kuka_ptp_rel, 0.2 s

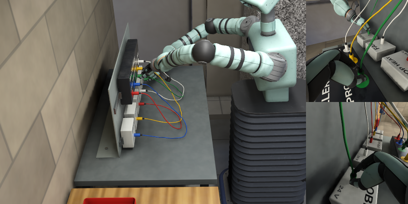R joints 58 64 -67 82 -56 17 58, 634 -259 52, 78 -1 -62, 2 100 1, 2, tips 9 29 104, 15 49 105, 6 38 52. L joints 117 42 -116 90 27 -13 40, 635 0 218, 78 0 -62, 0 100 0, 3, tips 14 -28 104, 13 -50 105, 6 -38 52. Torso joints 245. Base. Camera 419 1623 1117, 9 -83 -54, -100 -6 -7

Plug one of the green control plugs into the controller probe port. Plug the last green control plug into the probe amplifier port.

R: PTP_REL {A1 1.23, A2 -0.68, A3 -1.22, A4 -1.29, A5 -0.34, A6 0.00, A7 0.92}
R: GRIP(0.0)
L: PTP_REL {A1 -0.30, A2 -0.56, A3 -0.36, A4 -1.68, A5 -0.16, A6 1.39, A7 -0.46}
L: GRIP(0.0)
